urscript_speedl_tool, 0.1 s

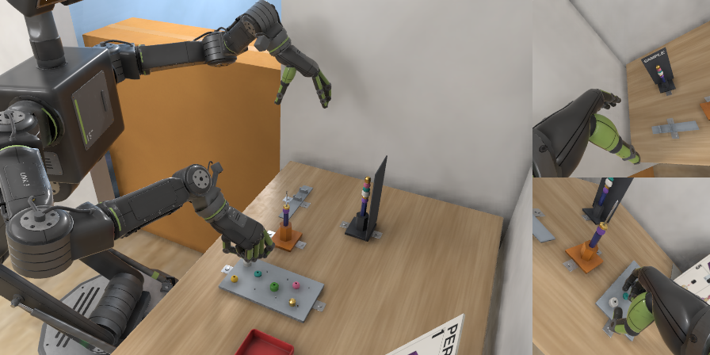R -48 700 731, 1 100 1, 98 0 -22, 21, tips 17 22 107, 17 71 108, 7 43 74, -10 40 65, -22 40 58. L 84 469 1041, 0 100 0, -99 0 14, 96, tips 15 12 123, 21 -106 124, 4 -106 125, -13 -107 122, -28 -104 102. Base. Camera 1515, -1 56 83, 100 1 0

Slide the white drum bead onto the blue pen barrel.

speedl(in_tool([0.003, 0.003, 0.012, 0.00, 0.00, 0.00]), a=5) # right
rq_move(199) # right
set_thumb([0.000, 0.000, 0.000]) # right
set_index([0.000, 0.000, 0.000]) # right
set_middle([0.000, 0.000, 0.000]) # right
set_ring([0.000, 0.000, 0.000]) # right
set_little([0.009, -0.002, 0.000]) # right
speedl(in_tool([0.000, 0.000, 0.000, 0.00, 0.00, 0.00]), a=5) # left
rq_move(0) # left
set_thumb([0.000, 0.000, 0.000]) # left
set_index([0.000, 0.000, 0.000]) # left
set_middle([0.000, 0.000, 0.000]) # left
set_ring([0.000, 0.000, 0.000]) # left
set_little([0.000, 0.000, 0.000]) # left
set_base([0.000, 0.000, 0.00])
